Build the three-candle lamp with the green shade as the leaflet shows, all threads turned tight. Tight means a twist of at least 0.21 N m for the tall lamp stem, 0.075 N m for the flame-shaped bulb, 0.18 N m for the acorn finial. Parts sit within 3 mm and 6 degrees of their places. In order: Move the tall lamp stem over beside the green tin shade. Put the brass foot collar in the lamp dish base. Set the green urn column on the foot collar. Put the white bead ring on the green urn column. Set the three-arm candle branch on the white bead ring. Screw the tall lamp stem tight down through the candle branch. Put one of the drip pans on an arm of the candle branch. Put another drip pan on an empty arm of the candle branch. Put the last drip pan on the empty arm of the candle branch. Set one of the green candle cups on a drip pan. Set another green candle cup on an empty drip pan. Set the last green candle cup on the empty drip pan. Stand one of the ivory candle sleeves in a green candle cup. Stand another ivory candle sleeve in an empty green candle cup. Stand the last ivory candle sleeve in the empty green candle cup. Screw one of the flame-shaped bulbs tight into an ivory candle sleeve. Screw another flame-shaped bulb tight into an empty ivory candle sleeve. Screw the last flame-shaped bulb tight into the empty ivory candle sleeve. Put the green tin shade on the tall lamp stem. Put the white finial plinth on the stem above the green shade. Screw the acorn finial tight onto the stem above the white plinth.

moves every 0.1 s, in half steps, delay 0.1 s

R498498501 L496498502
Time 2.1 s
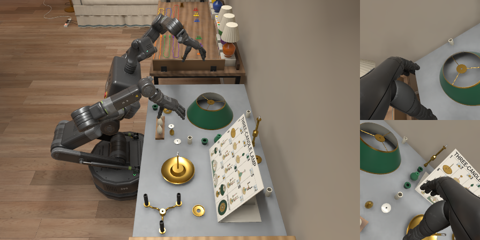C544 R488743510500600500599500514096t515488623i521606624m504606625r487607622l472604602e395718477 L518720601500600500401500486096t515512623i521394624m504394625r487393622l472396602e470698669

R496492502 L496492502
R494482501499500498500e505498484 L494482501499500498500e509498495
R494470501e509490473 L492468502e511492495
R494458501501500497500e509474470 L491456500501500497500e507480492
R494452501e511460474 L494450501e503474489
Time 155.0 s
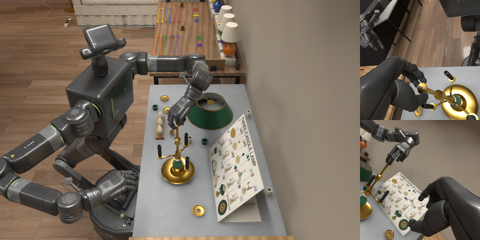C544 R457717391552576539560435546027t515517624i515576626m507544574r490541566l479539559e349699387 L497717468499600500585501553016t515468624i524437625m505438625r490459557l478459551e518696550

L500498504t501487496i498507498m501507497r499499499
hold
Lt501489497i499506499m500506498
L500498504500498500500t500496499i500503499m500503499r501500500
L500498504500494500500t500501500i501500500m499500500
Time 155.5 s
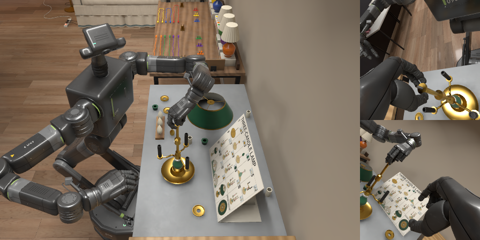C544 R457717392552576539560435546027t515517624i515576626m507544574r490541566l479539559e349698387 L497717468499600500589501546016t514469624i524437625m506437625r489457556l478458551e518695548

L500498504502486499500t500501500i500499500m500499500
L499498503501476497500t500502500i500498500m500499500
L499498503501448497500t500502500i500498500m500498500
L499498503499416498500t500502500i500498500e501476567
L499498503499400498500
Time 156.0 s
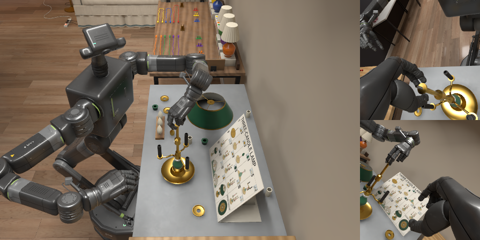C544 R457717392552576539560435546027t515517624i515576626m507544574r490541566l479539559e349698387 L497717468500600501577499563021t514471624i525435626m506435626r491458556l478458551e518694553

L499498503497398499500m500499500r500501501l500500501
L498498501498400501500
L498498501498402501500
L500498500500402500500t501501500r499500503l500501501
L500498500500400500500r499501504l501503503
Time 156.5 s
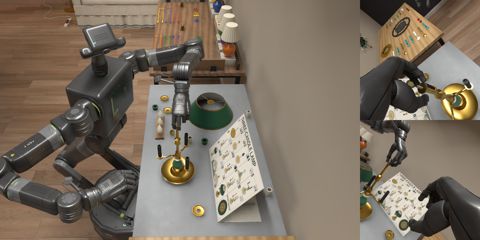C544 R457717392552576539560435546027t515517624i515576626m507544574r490541566l479539559e349698387 L497717468501600501498499600024t514472624i525434626m505434626r491459557l478458552e517683567

L500498500498396501500i499500499m501500499l500501503e484432452
L500498500498394501500r500502504l500501502
L502498499500392500500i499499500l500500502
L502498499500392500500r500501503e469444401
L501498502499412498500l501500502
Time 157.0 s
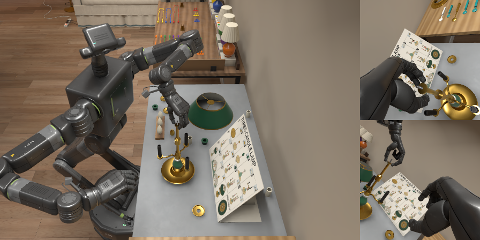C544 R457717392552576539560435546027t515517624i515576626m507544574r490541566l479539559e349699387 L496717468500600500419500558025t515473624i524434625m506434625r490461563l478461555e513667554

L501498502502452499500r500500502
L502500504r500499501l501500502
Lr500499501l500500502
Lr500499501
Ll500500501
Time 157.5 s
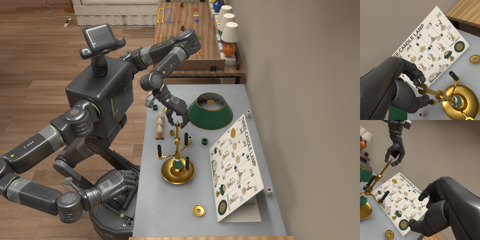C544 R457717392552576539560435546027t515517624i515576626m507544574r490541566l479539559e349699387 L497717468500600501402500521025t515473624i523433625m506434625r490460565l479461558e509662543

hold
Lt500495500i500505500m500504500
L500498500498504501500
L500500500498510501500i500505500m500504500
L501500502498518501500t501496499i500501499m500501499
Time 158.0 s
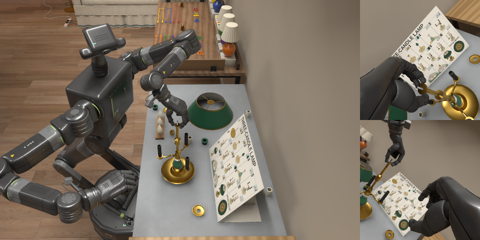C544 R457717392552576539560435546027t515517624i515576626m507544574r490541566l479539559e349699387 L496717467500600501403500522020t515471624i523436626m506436625r490460566l479461559e509662543

L501500502498538501500t502488496i499505498m500505498r500500498l500500498
L499500503500572500500t502480493i499509497m499509496r500500497l501500497
L502498504500596500500t501479493i499509497e525546584
L502498504498606501500t501480493i499510497m500510496r500500497l501499498
L502498504498606501500t501482494i498508497m500508496r500500497l501500498
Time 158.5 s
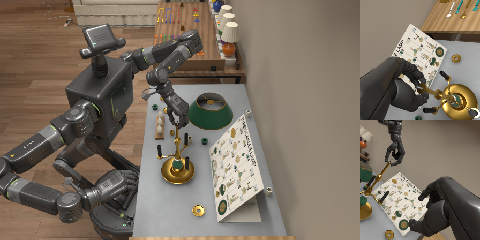C544 R457717392552576539560435546027t515517624i515576626m507544574r490541566l479539559e349699387 L496717468500600501424499565016t516468624i524437625m506437625r490460563l479461557e513668555

L503498501498600501500t501481493i498509497m500509496l500500498
L503498501497590499500r500500497l500500498e508548525
L503498501497566499500
L503498501500544500500t500481493r500499497l500499498
L503498501500534500500
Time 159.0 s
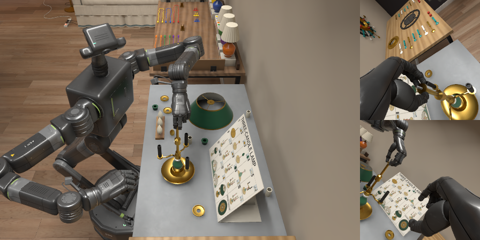C544 R457717392552576539560435546027t515517624i515576626m507544574r490541566l479539559e349699387 L496717468500600500496500600016t516468624i523437625m506437624r490460560l479460554e516682567

L502498499500532500500
L503498501500532500500t499481493m500508497r500499498l500499499e507536483
L501498502500534500500
L503498501500552500500
L502498499502580499500r499499499
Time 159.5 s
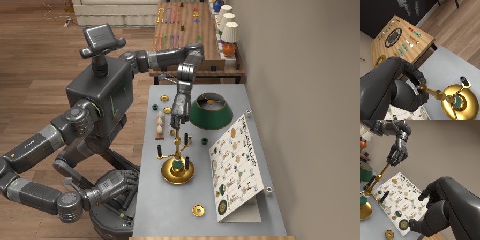C544 R457717392552576539560435546027t515517624i515576626m507544574r490541566l479539559e349699387 L496717468500600499526501596016t516468624i523437625m506437624r490459557l478459552e518690565

L502498499502600499500
L502498499501606502500
L500498500501582502500
L500498500500542500500
Lt498482493r500499500
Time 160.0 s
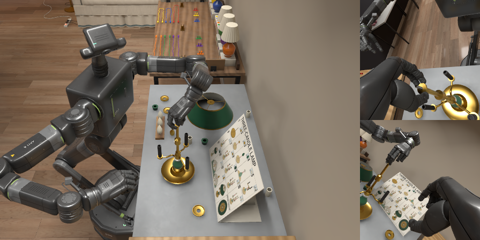C544 R457717392552576539560435546027t515517624i515576626m507544574r490541566l479539559e349699387 L497717468500600499584501555016t516468624i523437625m506437624r490458556l478458551e518697549

hold
hold
L500498500503498501500t499487496i499506498m500506497
L500498500503494501500t500496499i500502499m500502499
L498496501502486499500t500501500i500499500m500499500
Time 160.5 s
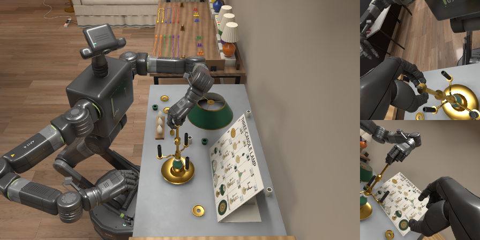C544 R457717392552576539560435546027t515517624i515576626m507544574r490541566l479539559e349699387 L497718468500600499589501546016t516468623i523437625m506437624r490457556l478458551e518697548

L498496501502472499500t500501500i500498500m500499500e501488524
L499498503502440499500t500501500m500498500
L498498505502412499500
L498498505502396499500m500499500
L497496504500394500500e494450557
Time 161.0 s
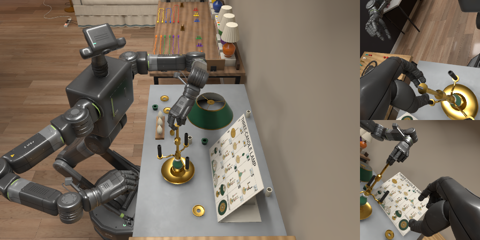C544 R457717391552576540560435546027t515517624i515576626m507544574r490541566l479539559e349698387 L497717468500600501562499578021t515471624i524435625m506435624r490457556l478458551e519694557

L498498501500398500500
L500498500500400500500
L500498500500402500500
L500498500498400501500
L500498500497396499500
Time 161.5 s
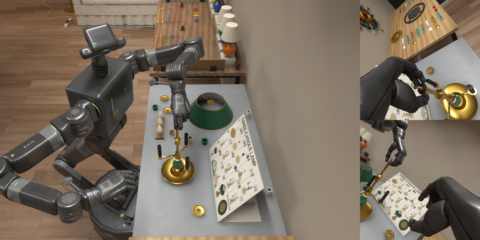C544 R457717392552576539560435546027t515517624i515576626m507544574r490541566l479539559e349699387 L496717468500600502484498599021t515471624i524435625m506434625r490457556l478458551e516680565

L500498500499394498500
L500500500502394499500e477440411
L503500501500394500500
L501498502500422500500
L501498502502464499500
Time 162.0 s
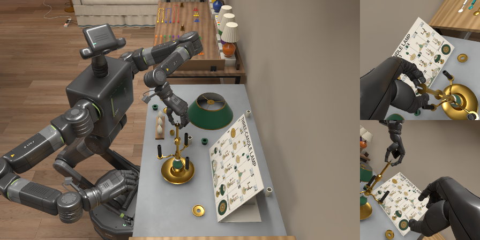C544 R457717392552576539560435546027t515517624i515576626m507544574r490541566l479539559e349699387 L496717467500600500407500536021t515471624i524435625m506434625r490457556l478458551e512666547

hold
hold
hold
L501500502499502503500t499502501i500502501m500502501r500503510l501503508
L502500504499506503500i500503501m500503501
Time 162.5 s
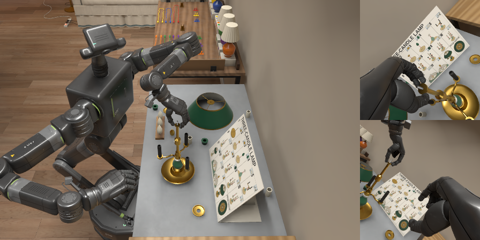C544 R457717392552576539560435546027t515517624i515576626m507544574r490541566l479539559e349699387 L496717468500600501402500521022t516471624i524435625m506434625r490457556l478458551e510664542

L502500504498514501500i500504500m500504500
L502500504498528501500t500494499i500502499m500502499
L500500504498558501500t501482495i499507497m500506497r500499498l500499499e517522554
L500500504500590500500t503474491i498511496m500510495r500500497l501500497
L500498504500604500500t502478492l501500497
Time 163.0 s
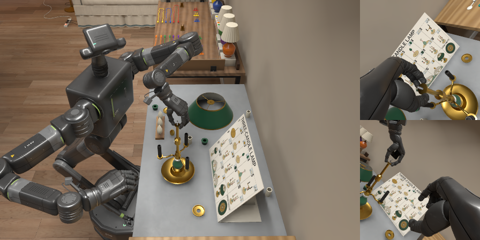C544 R457717392552576539560435546027t515517624i515576626m507544574r490541566l479539559e349699387 L497717468499600500407499537019t515471624i524437625m506437625r490460566l479461559e512667549

L502498504498606501500i498513496m499510496r500500497l501499497e517558577
L501498502498604501500t501481493r500500497l501500497
L501498502498600501500i498512496l500500498
L501498502498598501500t500483494m500509496r500499497l500500498
L502498504498598501500i498511497m500508497r500499497l500499498
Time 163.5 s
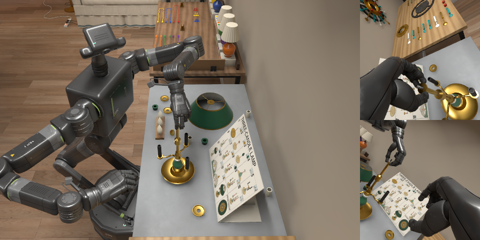C544 R457717392552576539560435546027t515517624i515576626m507544574r490541566l479539559e349698387 L497718468500600501481499598016t516468624i524437625m505438624r490460561l479461554e517682566

L502498504498600501500t500484495
L501498502498604501500r500499498l500499498
L501498502500606500500t500485495
L499500503499608498500i499510497m501507497l500499499e500518417
L499498503497582499500t500486496r500499499l500499499
